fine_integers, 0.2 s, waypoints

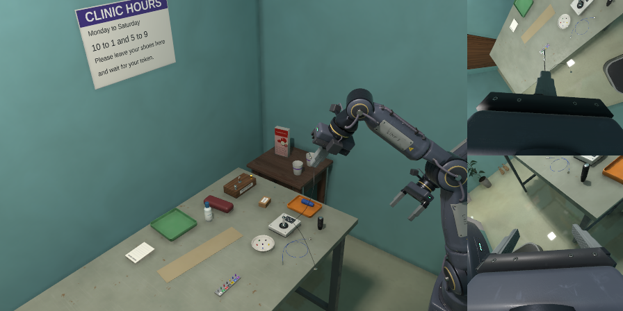R 419 -65 953, 22 72 -65, 89 -42 -16, 110. L 469 433 1380, 42 24 -87, -54 -71 -46, 0. Base. Camera -173 1210 1994, 69 -52 -50, -63 -78 -7
41866,-6540,95326,-21026,-12287,-8216,11000,46913,43304,137987,-25516,9276,-4577,0,0,0,0

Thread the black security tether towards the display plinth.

41848,-6488,95343,-21023,-12290,-8229,11000,46957,43255,137990,-25511,9234,-4625,2,907,-889,44
